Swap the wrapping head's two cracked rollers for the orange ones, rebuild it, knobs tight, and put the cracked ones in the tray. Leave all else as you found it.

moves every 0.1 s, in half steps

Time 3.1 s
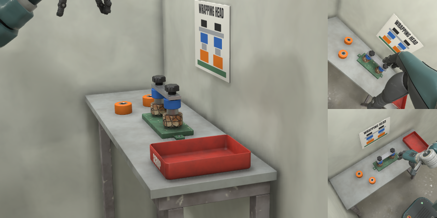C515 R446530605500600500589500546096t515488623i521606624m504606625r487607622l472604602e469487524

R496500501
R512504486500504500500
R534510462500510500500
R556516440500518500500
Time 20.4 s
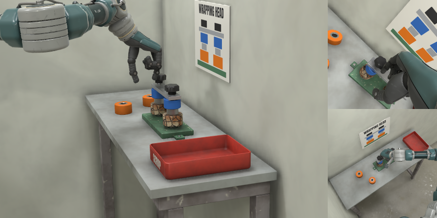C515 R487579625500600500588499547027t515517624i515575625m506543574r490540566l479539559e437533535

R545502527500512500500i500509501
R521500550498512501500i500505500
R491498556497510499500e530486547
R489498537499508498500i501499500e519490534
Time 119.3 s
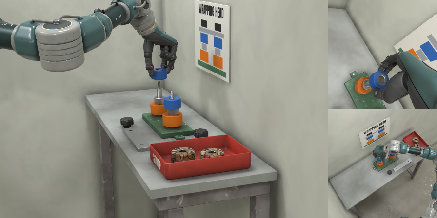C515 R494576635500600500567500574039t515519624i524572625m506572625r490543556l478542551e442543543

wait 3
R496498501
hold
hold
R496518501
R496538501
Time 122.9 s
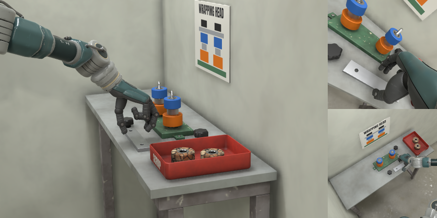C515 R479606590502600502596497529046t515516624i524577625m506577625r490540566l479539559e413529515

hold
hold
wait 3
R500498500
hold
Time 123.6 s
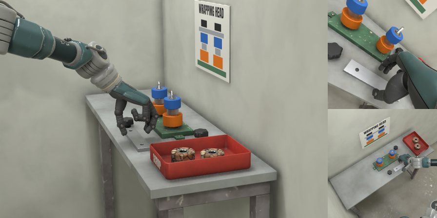C515 R479606590502600501596497529046t515516624i524577625m506577625r490540566l479539559e413529515

hold
hold
R498516501497500499500
R498530501t500503500i500497500m500497500
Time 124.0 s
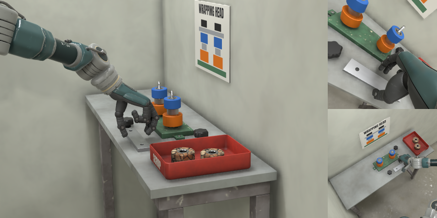C515 R479608590503600500596497529046t515516624i524577625m506577625r490540566l479539559e414529516

R498526501t500505500i500495500m500495500
R498512501t500505500
R498502501t500505500i500495500m500495500
Ri500495500m500495500
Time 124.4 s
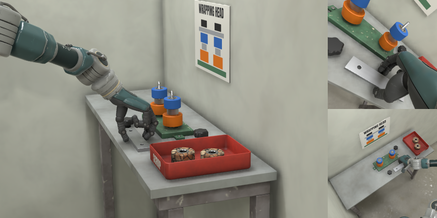C515 R479610590503600500596497529036t515519625i524571625m506571625r490540566l479539559e415530516

Rt500505500i500495500m500495500
Rt500506500i500495500m500495500
Ri500495500m500501500
Rt500503500i500499500m500499500
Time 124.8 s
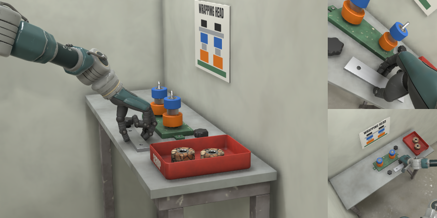C515 R479610590502600500596498529032t515521625i524567626m506568625r490540566l479539559e415530516

Rt501510498i499497499m500496499r500500499l500500499
Rt501518496i499493498m500492498r500500497l500500497
R498500501t502523494i499491497m500491496l501500497
R499482503r500500497
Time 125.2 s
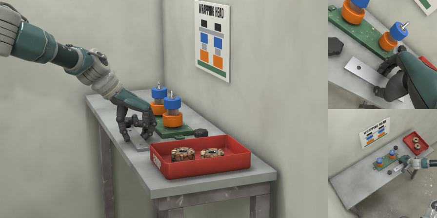C515 R479610590502600500596498529029t515523625i524567625m506567625r490540563l479539557e415530516

R502458506t502522494i498489497m500490496r500500497l501501497
R507428515
R512410523r500500497
R521406539r500501497l500500498
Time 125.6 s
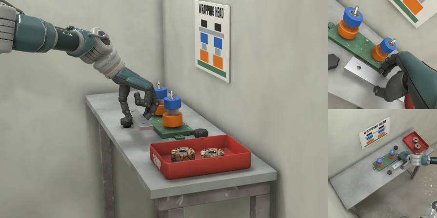C515 R481595593503600500596497529029t515523624i523567625m507567625r490540560l479540554e414529516

R529412551
R540424565500498500500
R545436572r500501498l500501498
R547450579
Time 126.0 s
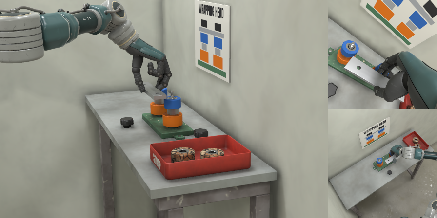C515 R491580607503600500595497530029t515523624i523567625m507567625r490541557l479540552e425535523

R547464579
R541486569r499501499l500501499
R529502549
R513506525
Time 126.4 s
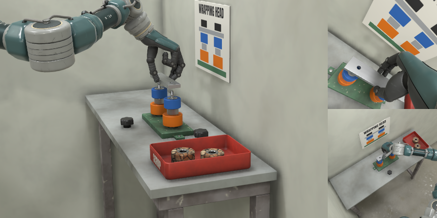C515 R499578620502600500595498530029t515523624i523567625m507567625r490542556l478542551e438542537

hold
R496498501
hold
R498500501
